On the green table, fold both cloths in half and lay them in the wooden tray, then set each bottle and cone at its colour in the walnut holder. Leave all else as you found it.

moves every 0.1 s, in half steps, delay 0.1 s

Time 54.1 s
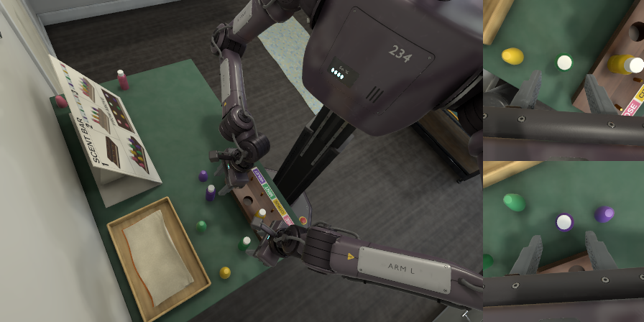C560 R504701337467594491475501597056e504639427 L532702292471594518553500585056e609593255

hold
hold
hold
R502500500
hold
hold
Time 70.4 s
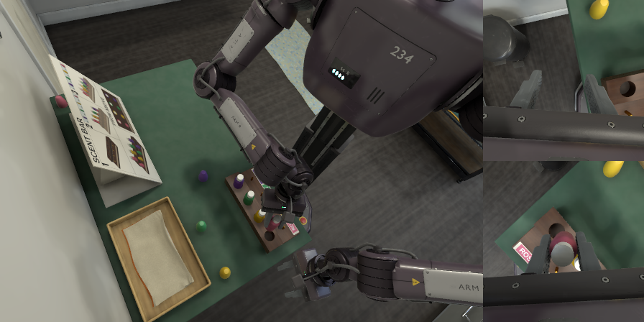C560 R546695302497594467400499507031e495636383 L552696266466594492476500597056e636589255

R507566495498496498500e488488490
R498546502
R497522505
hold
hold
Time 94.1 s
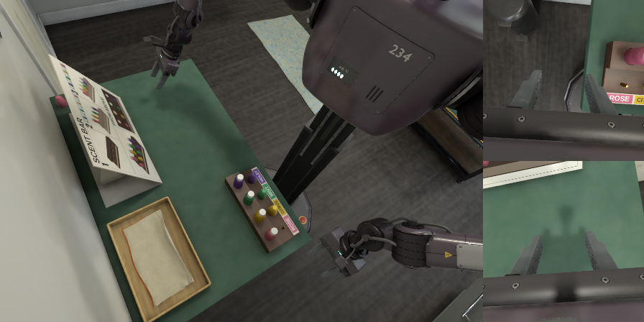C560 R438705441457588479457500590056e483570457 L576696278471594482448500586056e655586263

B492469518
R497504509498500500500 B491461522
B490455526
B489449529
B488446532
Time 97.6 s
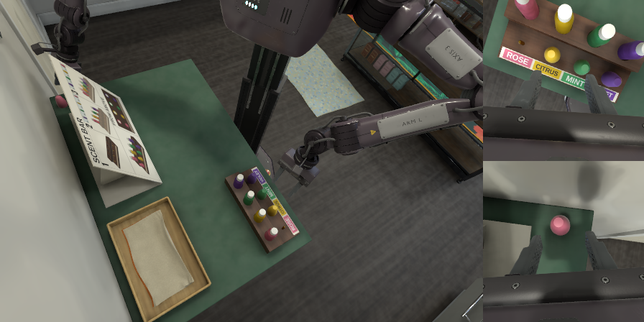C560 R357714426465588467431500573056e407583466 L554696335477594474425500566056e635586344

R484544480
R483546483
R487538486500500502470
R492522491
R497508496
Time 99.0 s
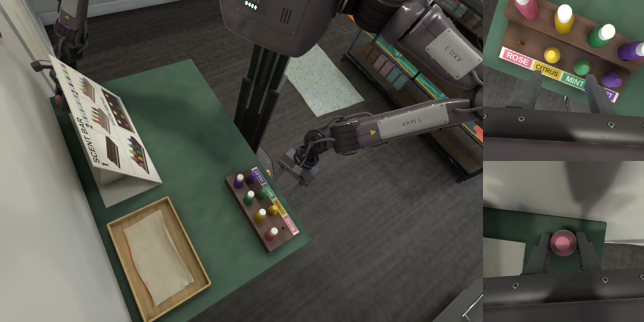C560 R352727421465588467432500573032e407597456 L554696335477594474425500566056e635586344

R508466513
R516444532
R527430550
R540436564
R551450570
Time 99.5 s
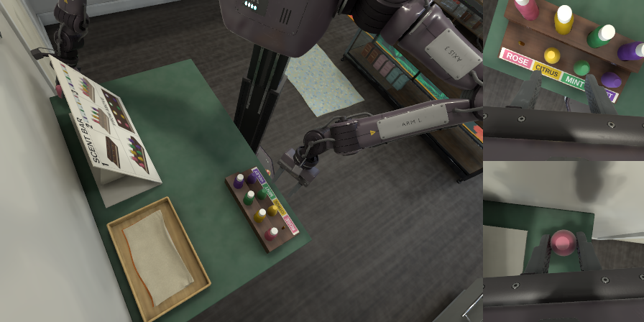C560 R356716427465588467432500573032e407585465 L554696335477594474425500566056e635586344

R562464564
R574474554
R585482548e515466530
R593482545
R598480540
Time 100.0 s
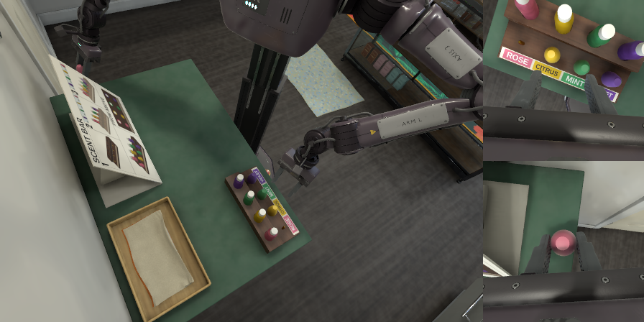C560 R374707444465588467432500573032e411571476 L554696335477594474425500566056e635586344

R601482533
R596484506500498500500
R588486479
R583488453500496500500
R580490433
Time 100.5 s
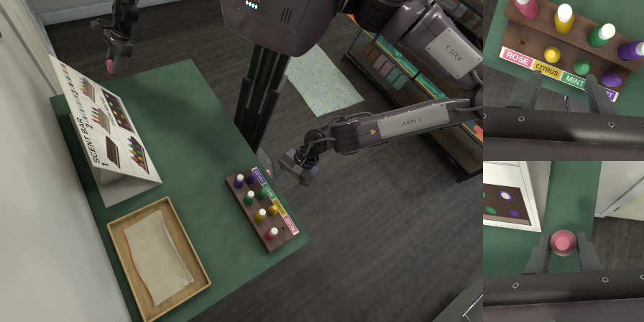C560 R400702447465588467431500573032e413567479 L555696335477594474425500566056e635586344

R578490425500496500500
R578490425500496500500
R579490427498496500500
R579490427498496500500
R579490427500496500500
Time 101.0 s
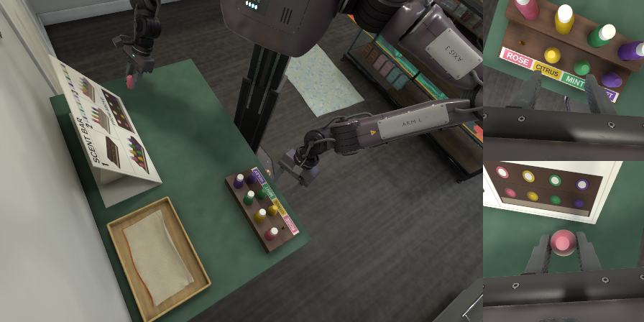C560 R422699427466588465429500570032e410574475 L554696335477594474425500566056e635586344

R578490425500496500500
R578488425500496500500
R579488427500496500500
R579490427500496500500e496576430
R579490427498496500500e500576419
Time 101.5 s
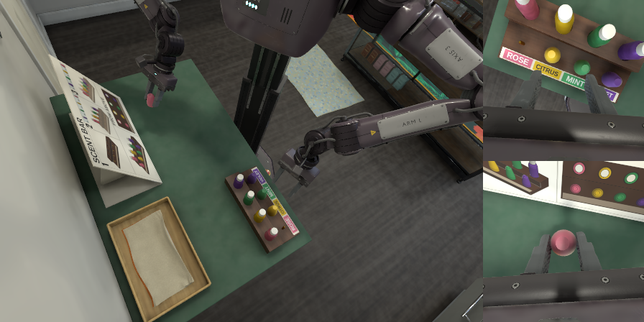C560 R443697407468588465426500567032e407591463 L555696335477594474425500566056e635586344

R578490425498496500500e510574415
R579490427500496500500
R579488427500496500500
R579490429500496500500
R579490429500496500500
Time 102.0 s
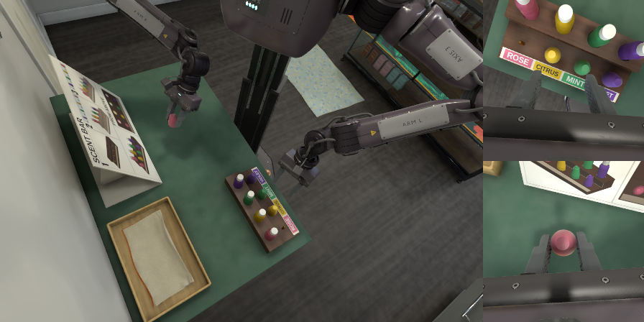C560 R465694385469588463423500564032e411612440 L555696334477594474425500566056e635586344

R579488429500496500500
R579488429500496498500
R579490427498496498500
R577490430498496500500
R575488430500496500500
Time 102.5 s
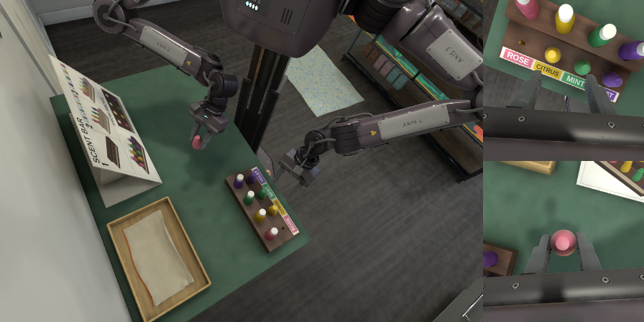C560 R487692365471588462421500562032e427629424 L555696335477594474425500566056e635586344

R573490430500496500500
R570490435498496500500
R556490450498496498500
R539492467
R521496482
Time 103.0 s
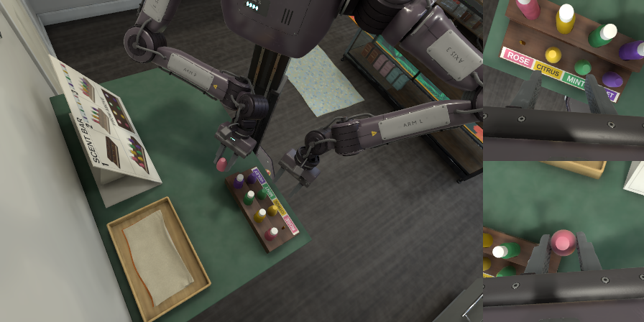C560 R506689346471588461419500559032e446638412 L555696334477594474425500566056e635586344

R507498493
R500498500500498500500
R498498502
hold
hold
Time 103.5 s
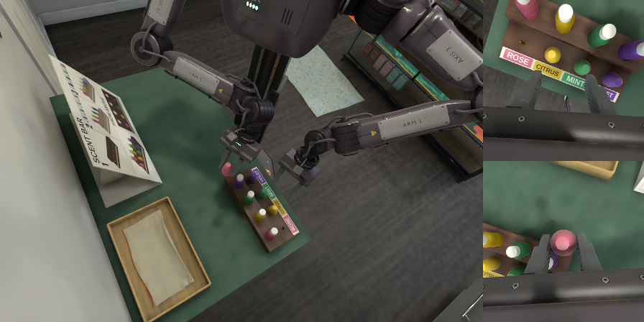C560 R509689343472588461419500558032e450639410 L555696335477594474425500566056e635586344

hold
hold
hold
R497498505
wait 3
B500503500
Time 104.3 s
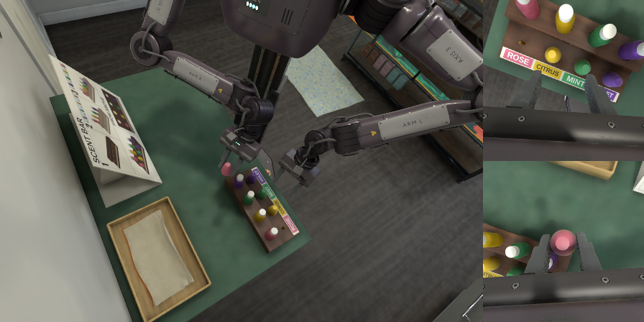C560 R509689343472588461419500558032e449638410 L555696334477594474425500566056e635586344

B501509500
B503519500
B505529500
B506537499
B506544499
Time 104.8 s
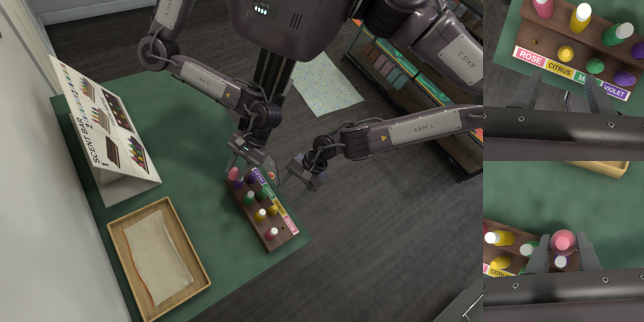C560 R516689338472588461419500558032e456639406 L562696330478594474425500566056e641586340

B507549500
B507551500
B508552499
B508552499
B507550499
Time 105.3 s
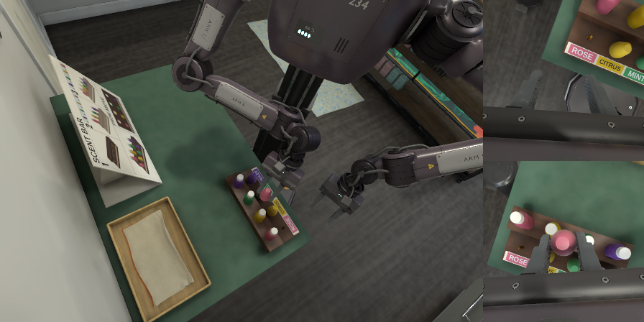C560 R541689323472588461419500558032e479638392 L587696314477594474425500567056e664586325

B506546500
R499498504 B506540500
B505532500
B503524499
B502514500
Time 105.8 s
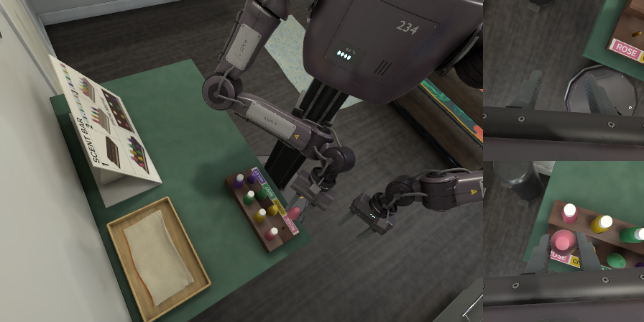C560 R560689310472588461419500559032e499638379 L606696302477594475425500567056e684586312

hold
hold
hold
hold
hold
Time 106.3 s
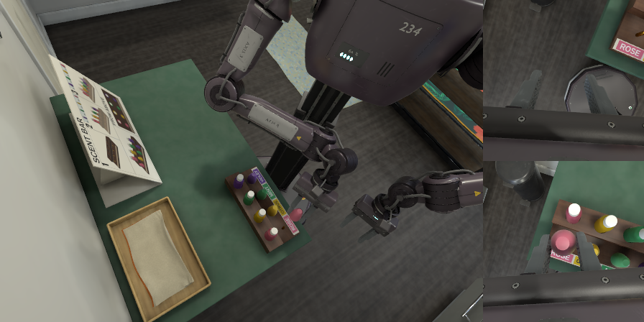C560 R561689310472588461419500558032e502638377 L607696301477594474426500567056e687586310

hold
hold
hold
hold
hold
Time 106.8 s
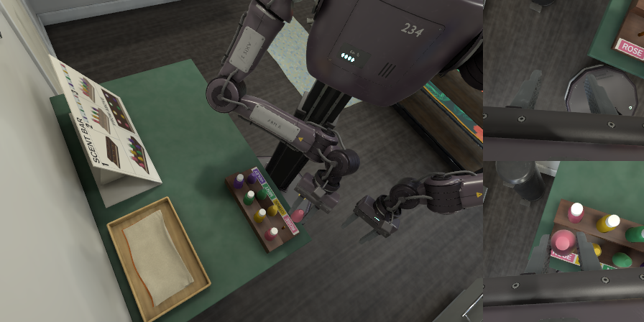C560 R562689309472588461419500558032e503638377 L608696301477594475425500567056e687586310

R500484502
R500472502
R500476502
R499494504500502500500
R499524504500508500500
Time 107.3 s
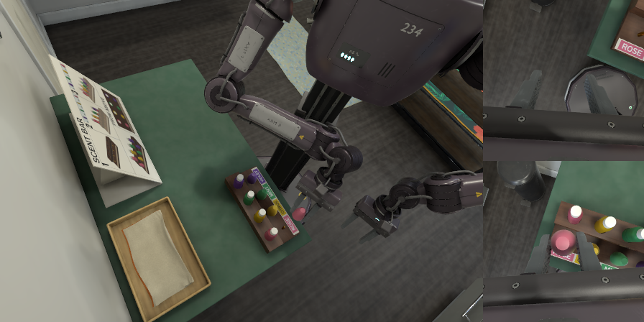C560 R562685309472588461419500559032e502637376 L608696301477594475425500567056e687586310

R499554504500514500500
R499582504500518500500
R499596504498522500500
R499592504498518500500
R499576504500512498500
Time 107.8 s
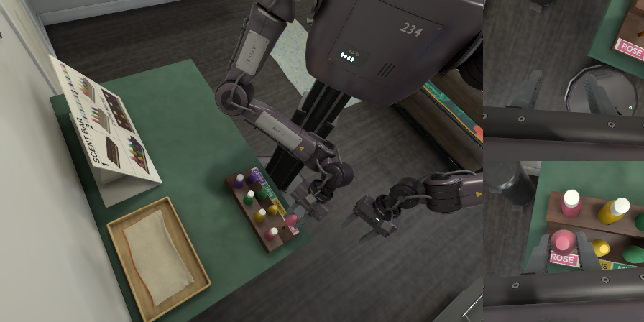C560 R561705310465587466429499571032e509641378 L607696301477594475425500567056e687586310

R499546504500506498500
R499520504
hold
R500500502
hold
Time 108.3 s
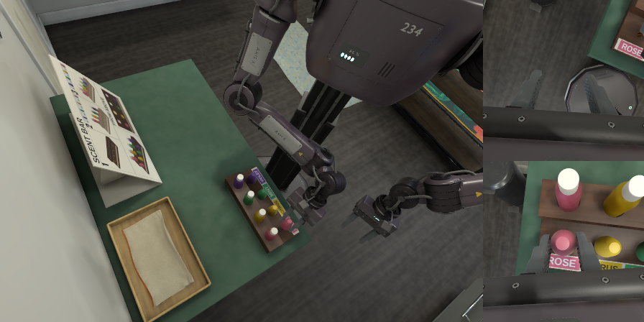C560 R561714310465588467432500573032e515644382 L607696301477594475425500567056e687586310

hold
R498506502
R498516502
R498524500
R498528500
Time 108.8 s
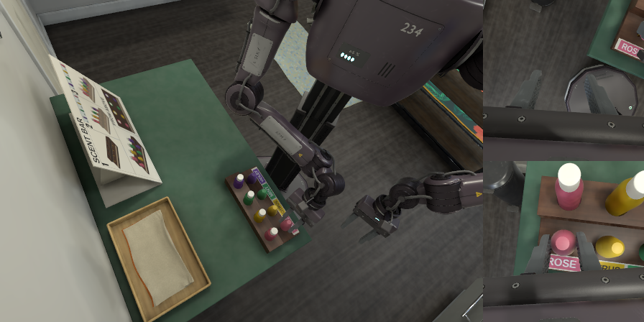C560 R561716310465588467432500573032e516645382 L607696301477594475425500567056e687586310

R498528502
R501524504500500500518
R500516502
R498508502
hold
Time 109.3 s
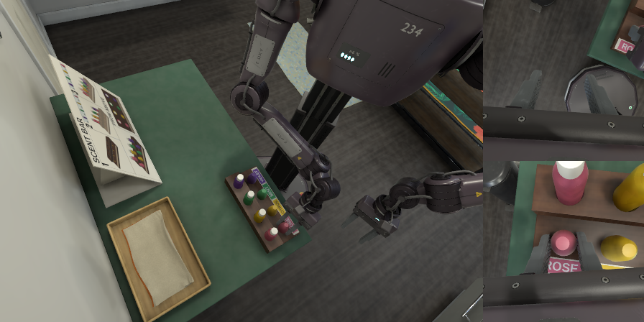C560 R561723310464588468432500574040e520646384 L608696301477594475425500567056e687586310

hold
hold
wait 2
R505486507 L500498502500500500540
R513468514 L500498502500500500540
R522442523 L498498502500500500540
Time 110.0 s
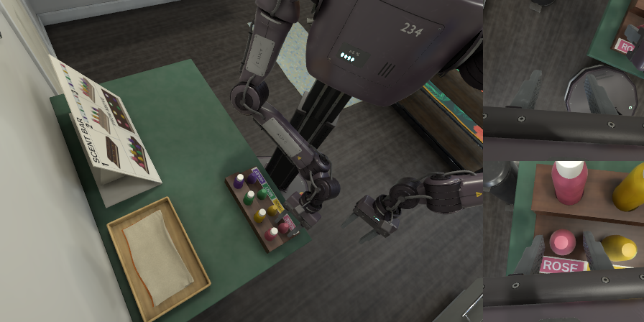C560 R562722310465588468432500574050e520646384 L608696301477594475425500567056e687586310

R529422529 L498500502500500500540
R534410535 L498500502500500500540
R537406536500502500540 L501498504500500500536
R535410537500502500540
R532418533500500500540
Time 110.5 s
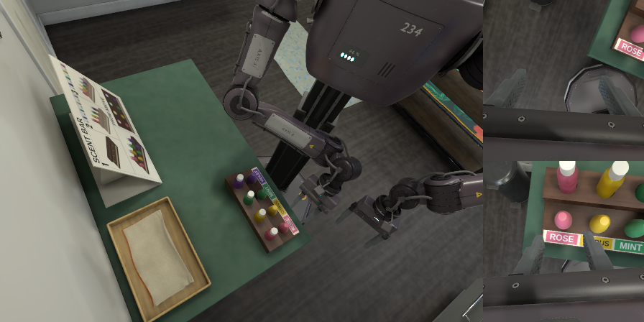C560 R570701318465588467432500574050e513640373 L608696301477594475425499567096e687586310

R523442525500500500540
R513466514500500502540 L498498502
R505484507500500502540
R501494504500500500527
hold
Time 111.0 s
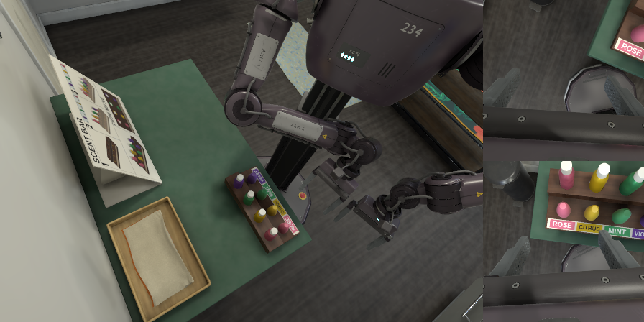C560 R576688323464588467432500574092e513635365 L608696301477594475425499567110e687586310

hold
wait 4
L499500504
hold
hold
L498498502
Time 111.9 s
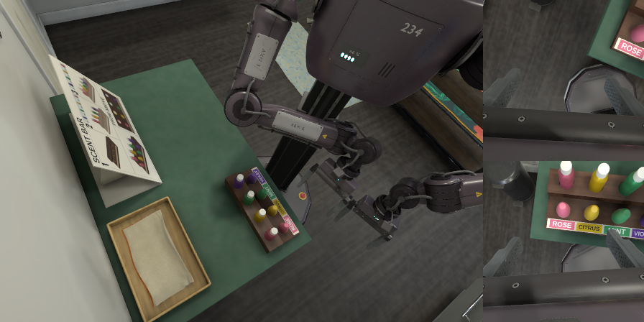C560 R576688323465588467432500574110e513635365 L608696301477594475425499567110e687586310

hold
hold
hold
hold
hold
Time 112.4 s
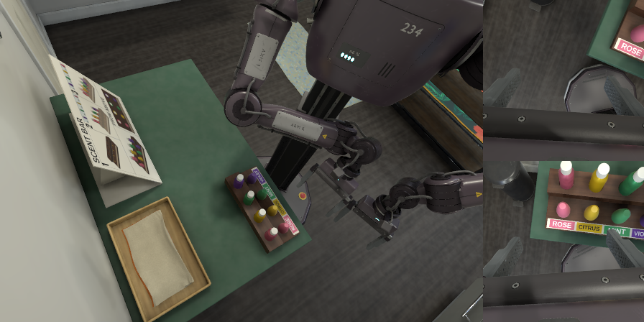C560 R576688323465588467432500574110e513635365 L607696301477594475425499567110e687586310

hold
hold
hold
hold
hold
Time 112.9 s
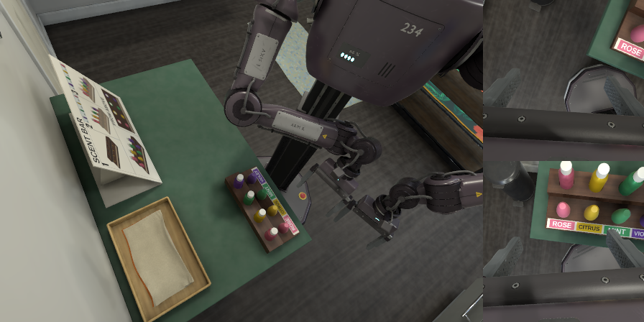C560 R576688323465588467432500574110e513635365 L607696301477594475425499567110e687586310

done
